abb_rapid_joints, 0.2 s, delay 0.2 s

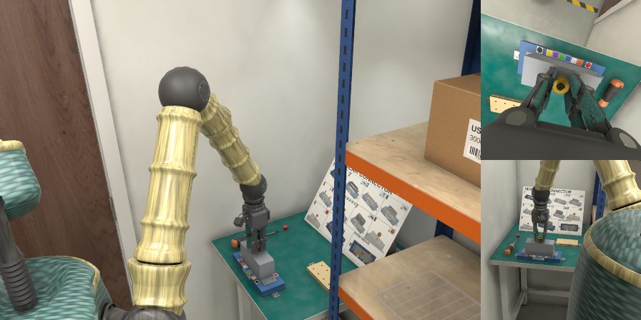R joints 151 10 -28 117 10 -33 33, 582 -497 122, 0 0 -100, 94 34 0, 25. Torso joints 562. Camera -611 -378 1009, 90 -6 -43, -10 -99 -6
MoveAbsJ [150.7,9.6,-27.6,117.5,10.1,-32.6,33.0], vmax, fine, tool0;
g_MoveTo 25.4;
Set_torso [562.0];

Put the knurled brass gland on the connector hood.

MoveAbsJ [150.7,9.7,-27.5,117.5,10.1,-32.6,33.0], vmax, fine, tool0;
g_MoveTo 0.0;
